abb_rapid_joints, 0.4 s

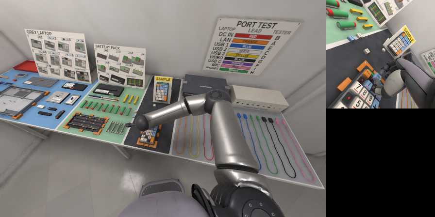R joints 95 19 65 110 -128 -83 120, 465 17 39, 0 0 -100, 94 -35 0, 6, tips 15 25 91, 15 50 92, 5 37 56, -8 35 50. Torso joints 754. Base. Head -8 52. Camera 125 -11 620, 61 -9 -79, -14 -99 0
MoveAbsJ [94.6,19.1,64.5,109.6,-128.5,-82.7,120.3], vmax, fine, tool0;
g_MoveTo 6.4;
Set_thumb [15.0,24.5,91.0];
Set_index [15.3,50.2,92.2];
Set_middle [5.4,36.8,55.8];
Set_ring [-8.1,34.8,50.2];
Set_torso [754.4];
Set_base [0.0,0.0,0.0];
Set_head [-8.0,52.1];

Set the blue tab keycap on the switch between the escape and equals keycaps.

MoveAbsJ [94.3,18.6,64.3,109.4,-128.6,-82.7,120.8], vmax, fine, tool0;
g_MoveTo 0.0;
Set_thumb [15.4,28.2,89.6];
Set_index [15.7,47.0,90.7];
Set_middle [5.4,36.8,56.0];
Set_ring [-8.1,34.9,50.1];
Set_base [-0.1,0.0,0.0];
